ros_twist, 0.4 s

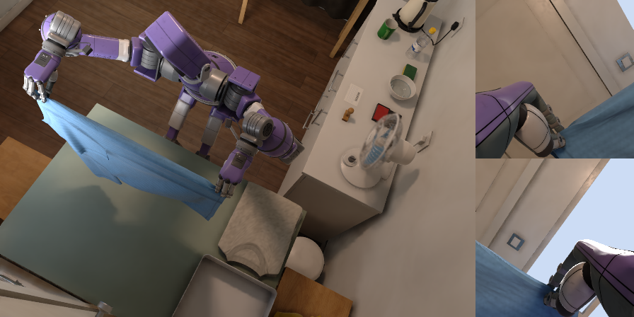R 524 -297 1352, 47 0 -88, 88 0 47, 0, tips 16 31 123, 21 46 124, 3 45 124, -13 47 122. L 533 304 1350, 47 -1 -88, -88 0 -47, 1, tips 15 -31 124, 21 -47 124, 2 -46 125, -13 -47 122. Base. Camera 916 343 2426, -42 -3 -91, -41 90 16

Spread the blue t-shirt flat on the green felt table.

right_twist: {linear: {x: 0.000, y: 0.000, z: 0.000}, angular: {x: 0.00, y: 0.00, z: 0.00}}
right_gripper: {position: 0.000}
right_thumb: {thumb_x: 0.000, thumb_y: 0.000, thumb_z: 0.000}
right_index: {index_x: 0.000, index_y: 0.000, index_z: 0.000}
right_middle: {middle_x: 0.000, middle_y: 0.000, middle_z: 0.000}
right_ring: {ring_x: 0.000, ring_y: 0.000, ring_z: 0.000}
left_twist: {linear: {x: 0.000, y: 0.000, z: 0.000}, angular: {x: 0.00, y: 0.00, z: 0.00}}
left_gripper: {position: 0.000}
left_thumb: {thumb_x: 0.000, thumb_y: 0.000, thumb_z: 0.000}
left_index: {index_x: 0.000, index_y: 0.000, index_z: 0.000}
left_middle: {middle_x: 0.000, middle_y: 0.000, middle_z: 0.000}
left_ring: {ring_x: 0.000, ring_y: 0.000, ring_z: 0.000}
cmd_vel: {linear: {x: 0.000, y: 0.000}, angular: {z: 0.000}}
